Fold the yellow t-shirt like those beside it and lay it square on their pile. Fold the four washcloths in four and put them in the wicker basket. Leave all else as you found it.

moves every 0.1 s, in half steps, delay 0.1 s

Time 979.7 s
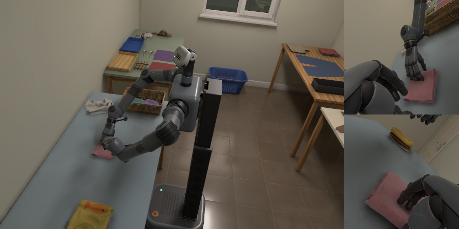C534 R421817611496598480482479404053t517512623i527581625m506581625r484581621e476730699 L436777550489597521543524413028t517476624i525432625m506431624r485431621e511685484

R500506500
hold
hold
R500504500t500501501
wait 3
Rt500503500i500497500m500497500r500497500
R500506497t500504500i500495500m500495500r500495500
R500504494m500495500r500495500
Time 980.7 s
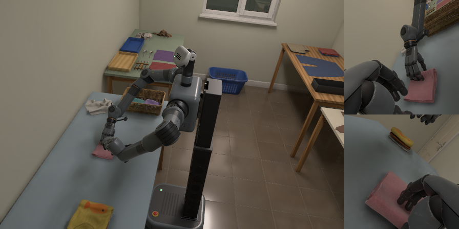C534 R421817611496598480482480404051t517513624i527580625m506580625r485579621e475730699 L436777550489597521543524413028t517476624i525432625m506431624r485431621e511685484

R500504494t500505500i500495500m500495500r500495500
R500504494t500504500i500495500m500495500r501494500
R500504494t500505500i500495500m500495500r501494500
R498504496t500505500i500495500m500495500r501494500
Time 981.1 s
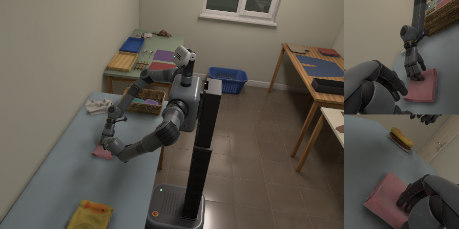C534 R421817609496598479482479404039t517518624i526574625m506574625r485572621e475730698 L436777550489597521544524413028t517476624i525432625m506431624r485431621e511685484

R497504494t500506499i500495500m500495500r501494499
R498504493t500506499i500495500m500495500r501494499
R500504494t500505500i500495500m500495500r501494500
R500504494t500504500i500495500m500495500
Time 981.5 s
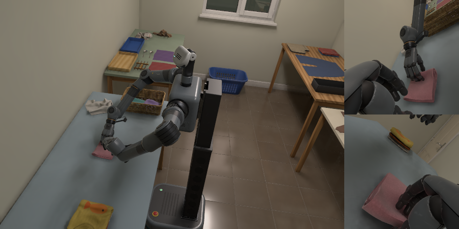C534 R420817607496598479483479404027t517524623i525568625m506568624r486565621e475730697 L436777550489597521544524413028t517476624i525432625m506431624r485431621e511685484

R500504494t500504500i500495500m500495500r500495500
R497506494t500505500i499495500m500495500r501494500
R497506494t500505500i499494500m500495500r501494500
R498504496t500506500i499494500m500495500r501494500
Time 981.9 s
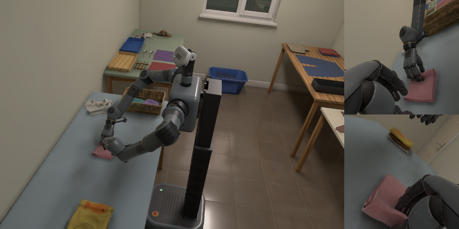C534 R420817606496598479483479404019t516528624i525563625m506563625r486559621e474730696 L436777550489597521543524413028t517475624i525432625m506431624r485431621e511685484

R500504494t501507499i499493499m500495500r501494499
R498506493t501503499i499492499m500495500r501494499
R498506493i499492499m500494499r501494500
R500506494i499493499m500494499
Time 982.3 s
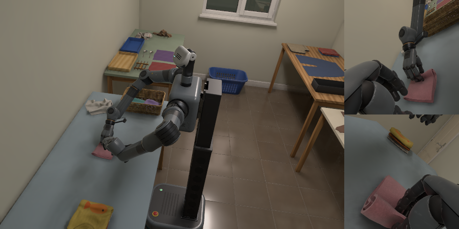C534 R420817605496598479483479404014t516527624i524557625m506558625r487552621e473730695 L436777550489597521543524413028t517475624i525432625m506431624r485431621e511685484

R500506497i499493499m500495500r500496500
Ri499493499m500495500
Rm500494499
Ri500498499m500496499
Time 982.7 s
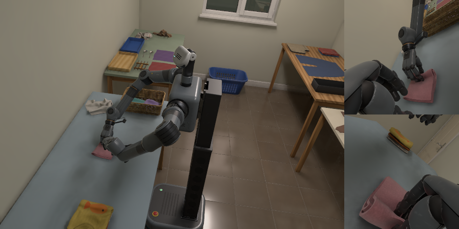C534 R420816604496598479483479404012t516524624i524552626m506554626r487548621e473730694 L436777550489597521543524413028t517475624i525432625m506431624r485431621e511685484

Rt502518496i499492497m500495498
Rt503529491i499486494m500493496
Rt505537486i498481491m500490494
Rt506534487
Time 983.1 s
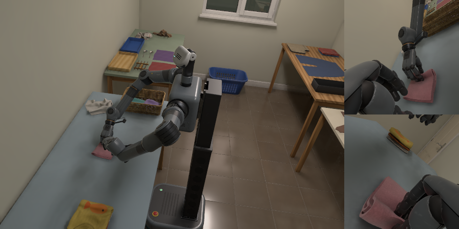C534 R420816604496598479483479404007t514528624i524551625m506553625r487548621e473730694 L436777550489597521543524413028t517475624i525432625m506431624r485431621e511685484

hold
R501506501i498482492
R501494501497500500500t506533487m500490495
R500482503494500500500i498481491
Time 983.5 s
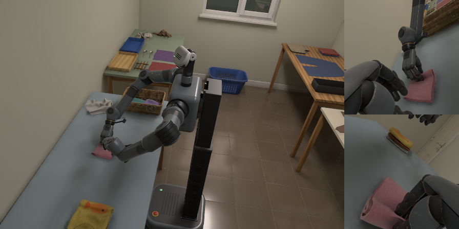C534 R420815604496598479483478404005t514530623i524550625m506553625r487548621e473730695 L436777550489597521543524413028t517476624i525432625m506431624r485431621e511685484

R500470503490500502500m500489495
R501458501487500502500
R501448501489500500500
R500442500492500500500
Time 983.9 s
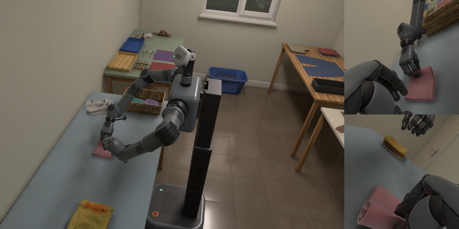C534 R420807604495596471483471406004t514530623i524550625m506553625r487549622e476728700 L436777550489597521543524413028t517475624i525432625m506431624r485431621e511685484

R499438499493500502500
R500438500494500500500
R499438501497504500500i498481491
R500438503501506499500
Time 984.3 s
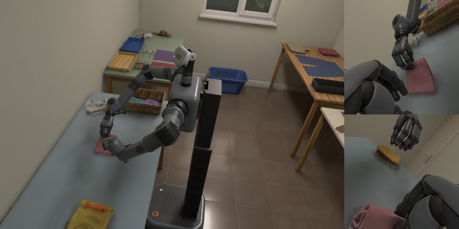C534 R420794604494595468482467407004t514531623i524550625m506553626r487549622e476721704 L436777550489597521544524413028t517475624i525432625m506431624r485431621e511685484

R502440510504510498500
R500444517507512498500t506533487m500488494
R499450521507510498500
R498456523504508498500
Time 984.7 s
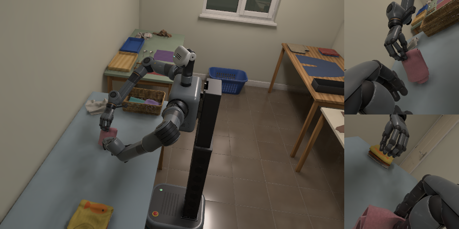C534 R420782607493596473474472408004t514531623i524550625m506553626r487549622e477708707 L436777550489597521543524413028t517475624i525432625m506431624r485431621e511685484

R499464521504508498500
R500472517504508498500
R502482510
hold
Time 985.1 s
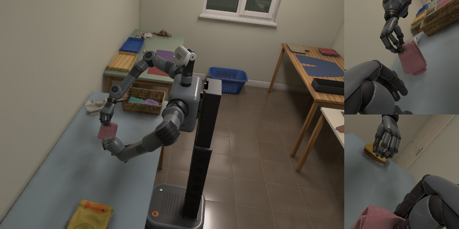C534 R419776611492597476469474408004t513531623i524550625m506553626r487549622e479700709 L436777550489597521543524413028t517475624i525432625m506431624r485431621e511685484

hold
hold
hold
R500500500
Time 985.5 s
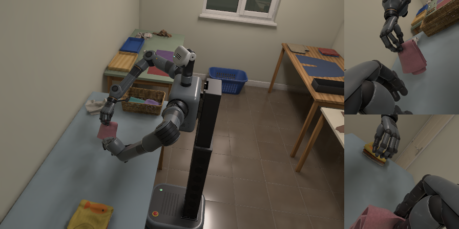C534 R419776611492597476469474408004t513531623i524550625m506553626r487549622e479700709 L436777550489597521543524413028t517476624i525432625m506431624r485431621e511685484

hold
hold
hold
hold
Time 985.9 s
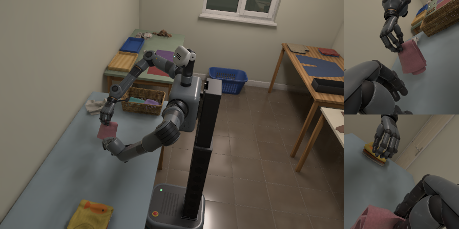C534 R419776611492597476469474408004t513531623i524550625m506553626r487549622e479700709 L436777550489597521543524413028t517476624i525432625m506431624r485431621e511685484

hold
hold
hold
hold
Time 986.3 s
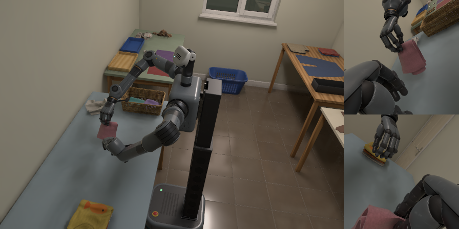C534 R419776611492597476469474408004t513531623i524550625m506553626r487549622e479700709 L436777550489597521543524413028t517476624i525432625m506431624r485431621e511685484

hold
hold
hold
hold
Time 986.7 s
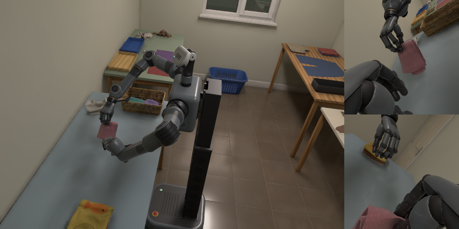C534 R419776611492597476469474408004t513531623i524550625m506553626r487549622e479700709 L436777550489597521543524413028t517475624i525432625m506431624r485431621e511685484

hold
hold
hold
hold
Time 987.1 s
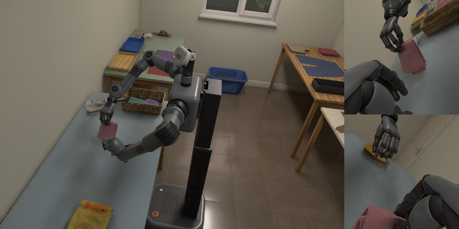C534 R419776611492597476469474408004t513531623i524550625m506553626r487549622e479700709 L436777550489597521543524413028t517475624i525432625m506431624r485431621e511685484

hold
hold
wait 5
R500496508503504497500
R500492514506508497500
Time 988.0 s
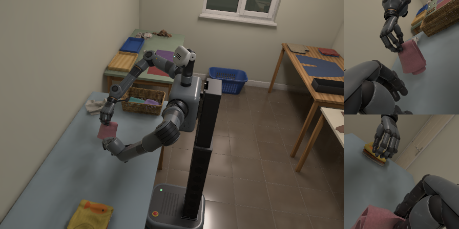C534 R419776612493597476468475408004t513531623i524550625m506553626r487549622e479699709 L436777550489597521543524413028t517475624i525432625m506431624r485431621e511685484

R500488517506512497500
R501488520507514496500
R501488525508514497500
R498486528508514497500
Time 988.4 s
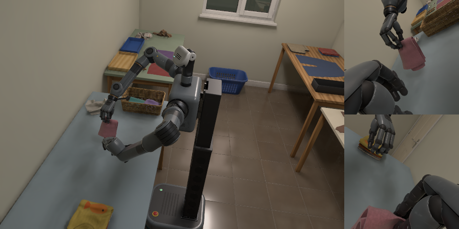C534 R419773617493598482459481411004t513531623i524549625m506553626r487549622e480691709 L436777550489597521543524413028t517475624i525432625m506431624r485431621e511685484

R497486530510516495500
R497484533510518495500
R497484535511518494500
R495484540511518494500m500488494
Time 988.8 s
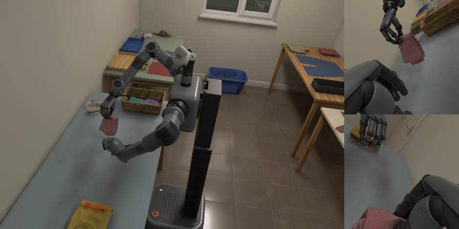C534 R419770624494599490447489416004t513530624i524549624m506553625r487549622e483680707 L436777550489597521543524413028t517476624i525432625m506431624r485431621e511685484

R493484545510520493500
R490482551508522494500
R486482556508522494500
R482482560507522493500
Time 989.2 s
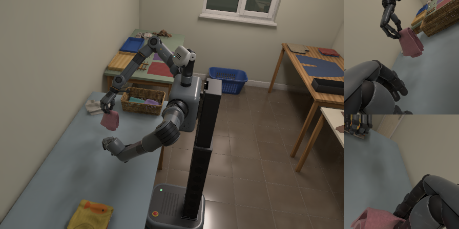C534 R417767635498600497434496425004t512530623i524549624m506553625r487549622e486670705 L436777550489597521543524413028t517475624i525432625m506431624r485431621e511685484

R476482566507524493500t508534487
R474482571508524491500m500488494
R475482573508524491500e514478494
R475482576507526493500e514488502
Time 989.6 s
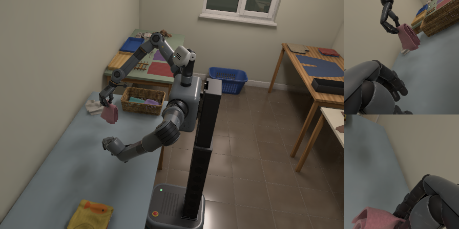C534 R411763650504600502422504438004t512530624i524548624m506553625r487549622e490665704 L436777550489597521544524413028t517475624i525432625m506431624r485431621e511685484

R480486580505526494500m500487494e516496512
R485488580504524498500e520502522
R488490582502524504500e528510532
R490490584499522507500e535512536
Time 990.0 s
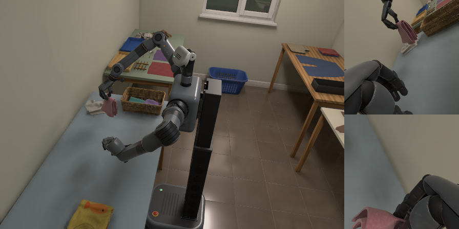C534 R407760667505600503412506453004t511530624i524548624m506553626r487549622e495665709 L436777550489597521544524413028t517475624i525432625m506431624r485431621e511685484

R491490585497522509500e538514536
R492490587497524509500e536516534
R494492588497524509500e538516533
R495492589497524509500e536516529
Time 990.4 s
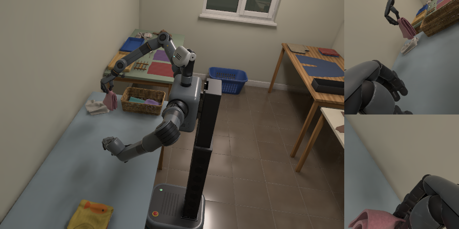C534 R405758686499600500405499469004t511531624i524548624m506553626r487550622e503669717 L436777550489597521543524413028t517476624i525432625m506431624r485431621e511685484

R500494591497524509500e538516527
R502496590497524509500e536518526
R504498589499522510500e537518524
R507500589500522511500t510534487e539524526
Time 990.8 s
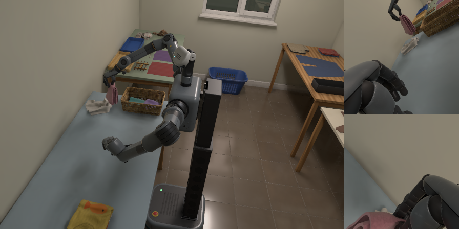C534 R405757705492600499401492486003t510531623i524548624m506553626r487550622e511673723 L436777550489597521543524413028t517475624i525432625m506431624r485431621e511685484

R511502590500520511500e542534529
R512504592500518511500e543536527
R512506592500518514500e539532520
R512508589500518514500
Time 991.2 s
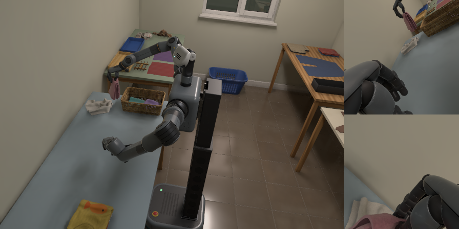C534 R407758725482598501402482500003t510531623i524548624m506553626r487550622e520680728 L436777550489597521544524413028t517476624i525432625m506431624r485431621e511685484

R512514580502516513500
R513520570502512513500m500486493
R513528551502508510500
R512534534502506507500
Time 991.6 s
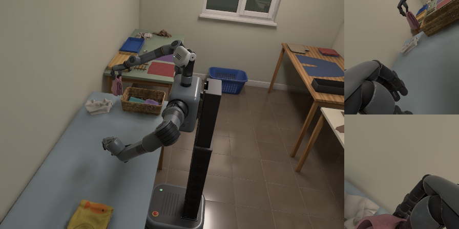C534 R409763739474597503404474509003t509531623i524548624m506554627r487550622e526687731 L436777550489597521543524413028t517475624i525432625m506431624r485431621e511685484

R509534522502502507500
R512532517500502506500
R523530508502502504500
R527524498
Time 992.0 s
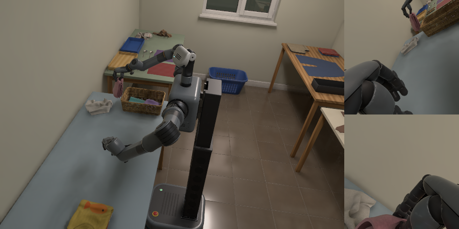C534 R412770743471596503405470510003t509532623i524548624m506554627r487550622e530694733 L436777550489597521544524413028t517475624i525432625m506431624r485431621e511685484

R530522495
R528520494500500503500
R529522492
R532526492500500503500
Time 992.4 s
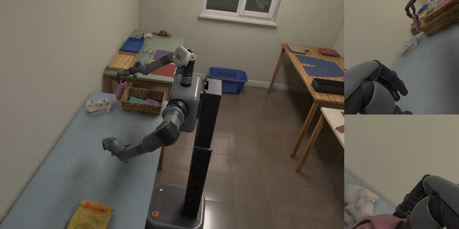C534 R418774742469595504405469510003t509532623i524548624m506554627r487550622e536699734 L436777550489597521544524413028t517475624i525432625m506431624r485431621e511685484

R531524493
R534524493500500503500
R541530492500498503500
R552540491500498503500
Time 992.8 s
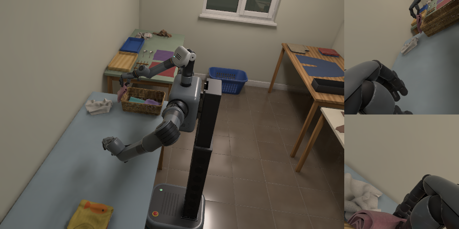C534 R426780740467594504406467510003t509532623i524548624m506554627r487550622e544706734 L436777550489597521544524413028t517475624i525432625m506431624r485431621e511685484

R555542494500500503500
R555542494500502503500
R549542494500500503500
R544544495
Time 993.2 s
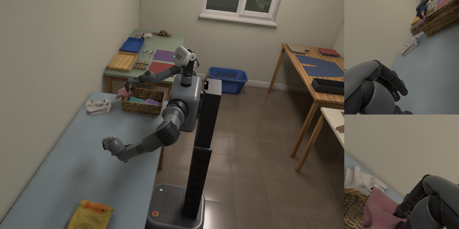C534 R437789739465593505407465510003t509532623i524548624m506554627r487550622e557716732 L436777550489597521543524413028t517476624i525432625m506431624r485431621e511685484

R538544495
R537544493
R535538495
R535534495
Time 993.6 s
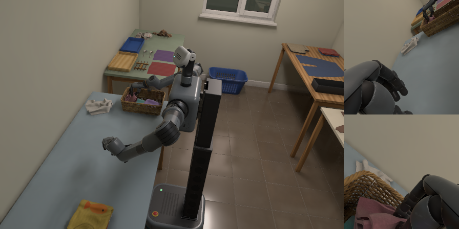C534 R445798738465593504407464510003t509532623i524548624m506554627r487550622e565726728 L436777550489597521543524413028t517476624i525432625m506431624r485431621e511685484

R535526495499500499500
R534522493
R531518496500500497500
R528516496
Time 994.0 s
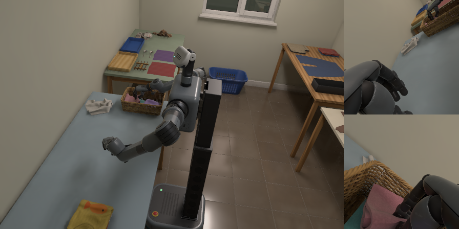C534 R453803737466594504407465510003t509532623i524548624m506554627r487550622e571730724 L436777550489597521543524413028t517475624i525432625m506431624r485431621e511685484

R518510498
R507504498
hold
hold
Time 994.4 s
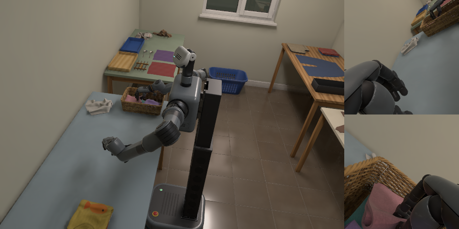C534 R455804737466594504407466510003t509532623i524548624m506554627r487550622e573731723 L436777550489597521543524413028t517476624i525432625m506431624r485431621e511685484

hold
R507502498499500499500
R514504497
R517504497500502497500
R520504497
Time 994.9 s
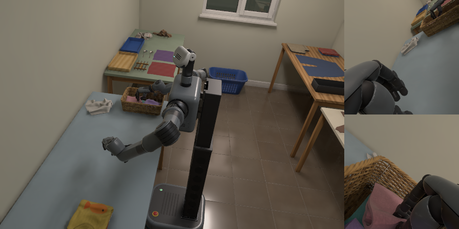C534 R457805736467594504406467510003t509532623i524548624m506554627r487550622e574730722 L436777550489597521544524413028t517475624i525432625m506431624r485431621e511685484

R518504495499500499500
R514504497499500499500
R508502500
hold
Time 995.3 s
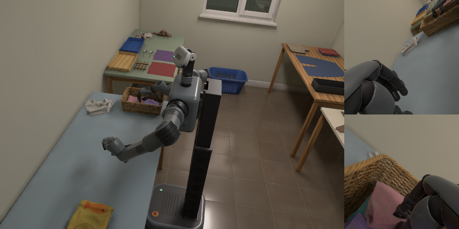C534 R460806736468595503406468511003t509531623i524548624m506554627r487550622e577730721 L436777550489597521543524413028t517476624i525432625m506431624r485431621e511685484

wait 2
Rt510529490i499486494m500489494r500500499
Rt508512497i500505501m500503498r499507500
Rt507491500i502522501m500520500r498522500
R499500499t507484501i502525501m500520499r498524499
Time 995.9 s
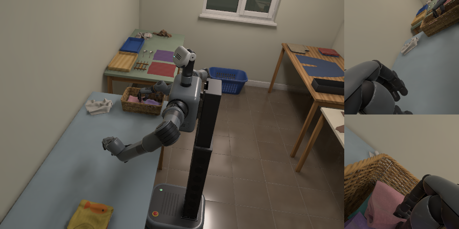C534 R460806736468595503406468511006t511532623i524553625m506558626r487555622e577730721 L436777550489597521543524413028t517475624i525432625m506431624r485431621e511685484

Rt505482500i502521499m500516498
Rt501490500i501512499m500508498r499508499
R500500500t500498500i500504499m500503499
hold
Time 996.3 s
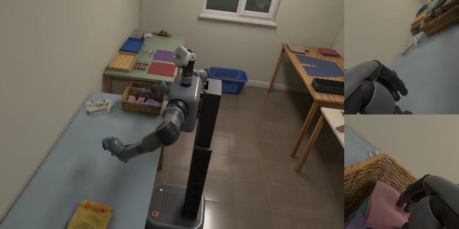C534 R460806736468595503406468511045t517516624i526577625m506577624r485576621e576730721 L436777550489597521543524413028t517475624i525432625m506431624r485431621e511685484

hold
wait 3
R499500501
R497500500
R497500500
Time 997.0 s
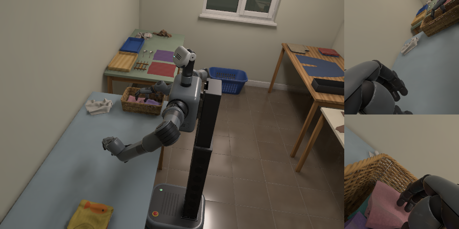C534 R460806736468595503406468511044t517517624i526577625m506577624r485577621e576730721 L436777550489597521543524413028t517475624i525432625m506431624r485431621e511685484

R497498500
hold
R497500500
hold
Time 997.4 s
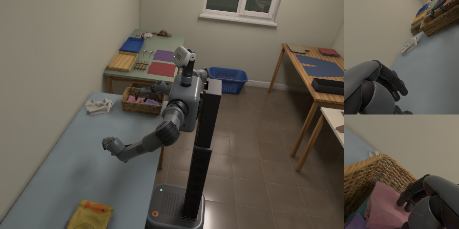C534 R459806736468595503406468511044t517517624i526577625m506577624r485577621e576730722 L436777550489597521543524413028t517475624i525432625m506431624r485431621e511685484

hold
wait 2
R506486500501498501500
R508472500
R510458498500500500500
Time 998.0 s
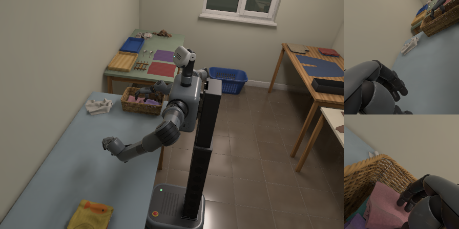C534 R460804736468595504406467510044t517517624i526577625m506577624r485577621e577728722 L436777550489597521544524413028t517475624i525432625m506431624r485431621e511685484

R506450500500500497500
R499442499500500494500
R493440496498500490500
R490456493
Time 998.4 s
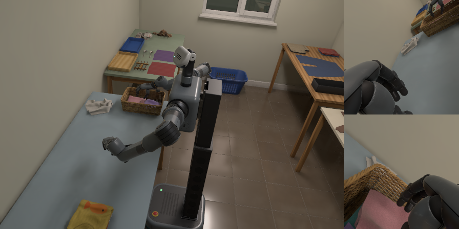C534 R461792736470595504405470510044t517517624i526577625m506577624r485577621e575711726 L436777550489597521543524413028t517476624i525432625m506431624r485431621e511685484

R490472493498500496500
R493476499500500497500
R491474495500498497500
R488474492
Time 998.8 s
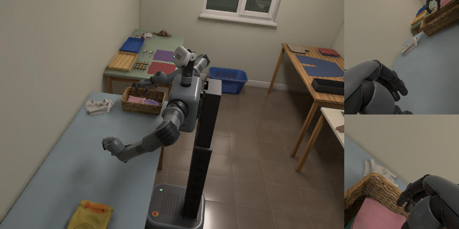C534 R459785735474596503404474510044t517517624i526577625m506577624r485577621e571702727 L436777550489597521543524413028t517475624i525432625m506431624r485431621e511685484

R483472489498498496500
R479468491500500494500e483494506 Le501502499
R476468494500502494500e508514497
R481474488e503514497
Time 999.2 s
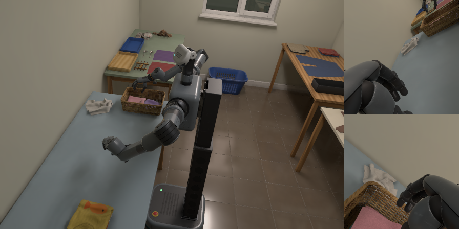C534 R454779734473596502404473510044t517517624i526577625m506577624r485577621e569699728 L436778550489597521544524413028t517476624i525432625m506431624r485431621e511686484

R491480483498498487500e494496500
R497492486e496496502
Re480496506
Re483498506
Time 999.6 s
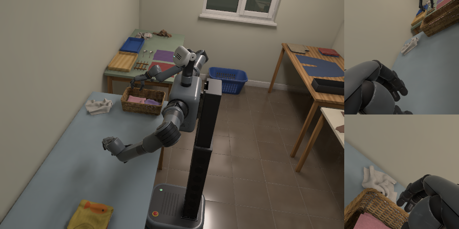C534 R452775732478598502403478510044t517517624i526577625m506577624r485577621e568699728 L436777550489597521544524413028t517476624i525432625m506431624r485431621e511686484

Re483496506
Re480496506
R501500501e500500500
R503502503e504500498
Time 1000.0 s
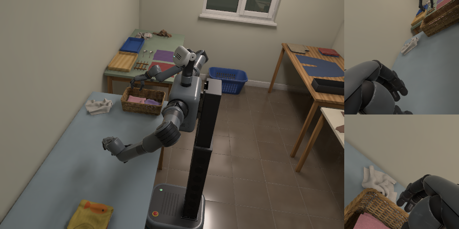C534 R452775732478597502403478510044t517517624i526577625m506577624r485577621e568699728 L436777550489597521544524413028t517475624i525432625m506431624r485431621e511686484

R503504503e504502498
Re503502500
R501500501e501500499
Re483498506
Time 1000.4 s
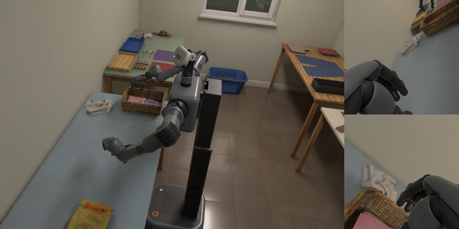C534 R452776732478597502403478510044t517517624i526577625m506577624r485577621e568699728 L436777550489597521544524413028t517475624i525432625m506431624r485431621e511686484

Re483498506
hold
hold
R483500495t500498499i500502500m500502500r500502500e489512506
R464500488501498499500e469516512
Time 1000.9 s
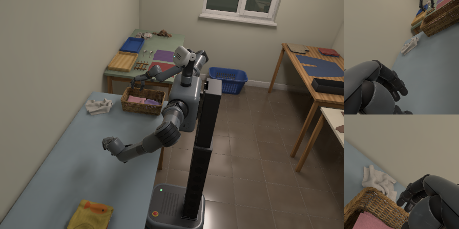C534 R452776733478598502403478510044t517517624i526577625m506577624r485577621e568700728 L436777550489597521544524413028t517476624i525432625m506431624r485431621e511686484

R447500486500496497500t500498500e451512517
R440500485500496497500e440502517
R443498485501496499500
R453498486501498499500
